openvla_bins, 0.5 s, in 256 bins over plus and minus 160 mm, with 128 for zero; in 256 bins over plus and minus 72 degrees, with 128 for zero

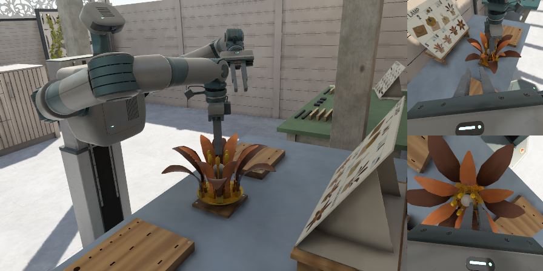R 49 46 1010, 6 94 34, 7 -35 93, 12. L 141 -182 1162, 6 89 -45, -100 6 0, 26. Base. Camera 578, -5 -94 -34

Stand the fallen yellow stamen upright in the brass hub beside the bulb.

129 134 130 128 128 128 0 128 128 128 128 128 128 51 128 128 128
